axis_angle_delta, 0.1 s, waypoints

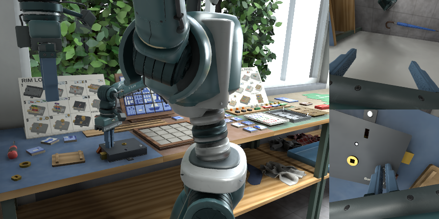R 375 -193 43, 0 -1 -100, 26 97 -1, 8. L 252 299 359, -1 -1 -100, -64 76 0, 110. Base. Camera -84 737 452, 24 -94 -25, -97 -25 2

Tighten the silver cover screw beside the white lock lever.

right position: -0.1 0.0 0.0; rotation: 0.00 -0.01 -1.00 28.1; gripper: 0.0
left position: 0.0 0.0 -0.1
base: 0.0 0.0 0.0
